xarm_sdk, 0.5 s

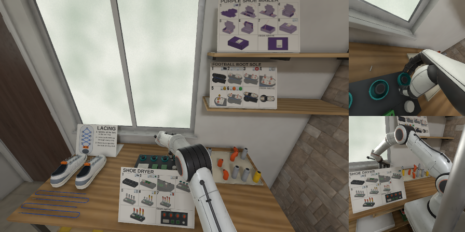R 787 209 97, 1 1 -100, 72 -69 0, 48, tips 21 28 177, 34 96 178, 9 98 178, -14 61 79, -31 60 72. Base. Camera 34 165 853, 88 7 -46, 8 -100 0
arm.set_servo_cartesian([786.6, 209.4, 97.1, -180.0, -0.4, 46.3])
arm.set_gripper_position(297)
arm.move_thumb(20.9, 28.1, 177.1)
arm.move_index(33.8, 96.0, 178.3)
arm.move_middle(8.8, 98.1, 177.6)
arm.move_ring(-14.2, 61.3, 79.2)
arm.move_little(-31.0, 59.5, 72.3)
base.move(0.0, 0.0, 0.0)

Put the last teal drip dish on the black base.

arm.set_servo_cartesian([786.7, 209.3, 84.1, -180.0, -0.5, 46.3])
arm.set_gripper_position(203)
arm.move_thumb(21.5, 43.5, 174.9)
arm.move_index(32.7, 88.9, 176.2)
arm.move_middle(8.7, 90.7, 175.2)
arm.move_ring(-14.4, 61.8, 78.8)
arm.move_little(-30.3, 59.5, 72.3)
base.move(0.0, -0.2, 0.0)
